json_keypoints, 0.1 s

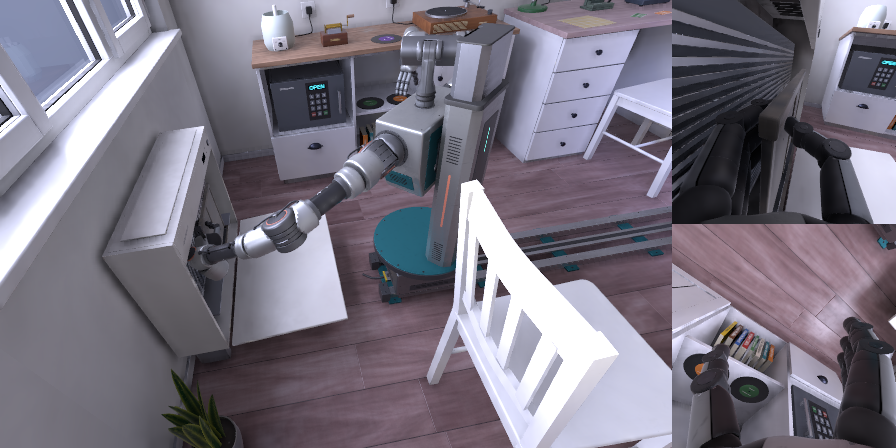R 404 -518 670, 0 0 -100, 0 100 0, 126, tips 0 -75 145, 23 74 147, 0 74 147, -23 74 147. L 583 656 517, 88 -47 1, -47 -88 4, 0, tips 0 8 143, 23 -8 146, 0 -5 146, -23 -6 146. Base. Camera -482 1072 1376, 51 -54 -67, -77 -63 -8
{"right": {"points": [403.8, -517.8, 790.0, 403.8, -591.0, 670.1, 403.6, -444.9, 669.9], "thumb": [0.0, -75.3, 145.1], "index": [23.0, 73.6, 146.7], "middle": [0.0, 73.6, 146.7], "ring": [-23.0, 73.6, 146.7]}, "left": {"points": [477.1, 712.6, 515.5, 578.2, 647.4, 517.1, 587.6, 665.0, 516.4], "thumb": [0.0, 7.9, 143.5], "index": [23.0, -8.3, 146.0], "middle": [0.0, -5.5, 146.0], "ring": [-23.0, -6.2, 146.4]}, "base": [0.0, 0.0, 0.000]}

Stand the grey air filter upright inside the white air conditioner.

{"right": {"points": [403.5, -517.9, 790.2, 403.6, -591.0, 670.2, 403.4, -444.9, 670.1]}, "left": {"points": [487.0, 722.9, 514.5, 588.7, 658.4, 516.1, 598.0, 676.1, 515.4], "thumb": [0.0, -13.3, 131.4], "index": [23.0, 5.5, 139.8], "middle": [0.0, 9.3, 138.3], "ring": [-23.0, 9.5, 138.6]}, "base": [0.1, 0.1, 0.000]}
